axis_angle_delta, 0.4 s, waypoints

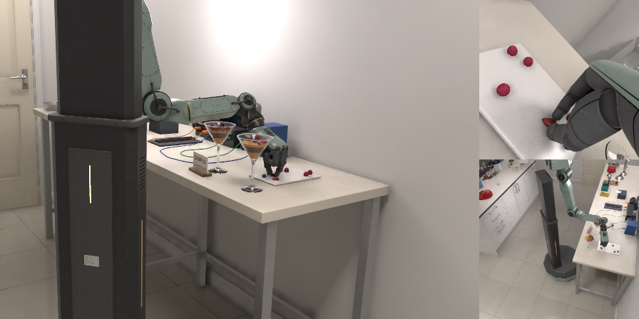R 319 -454 30, -1 -2 -100, -40 -91 2, 0, tips 20 42 149, 21 71 150, 8 52 88, -13 48 78. Base. Camera -1435 -651 478, 96 18 -23, 19 -98 5

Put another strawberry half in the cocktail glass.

position: -0.4 -0.7 0.0; rotation: 0.00 -0.02 -1.00 5.6; thumb: 0.0 0.1 0.0; index: 0.0 -0.2 0.0; middle: 0.0 0.0 0.0; ring: 0.0 0.0 0.0
base: 0.0 0.0 0.0
